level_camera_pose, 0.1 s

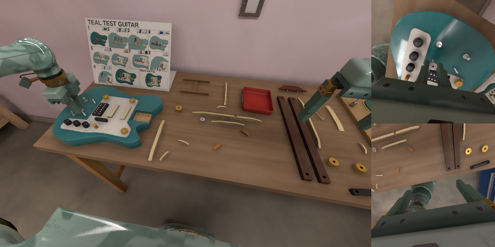R 317 237 197, 0 100 0, 98 0 -17, 110. L -417 410 397, 0 100 -1, -1 1 100, 20. Base. Head 10 52. Camera 1358, 0 79 62, 100 0 0
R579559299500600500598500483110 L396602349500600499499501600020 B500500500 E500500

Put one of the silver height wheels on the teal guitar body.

L396604349500600499499501600000
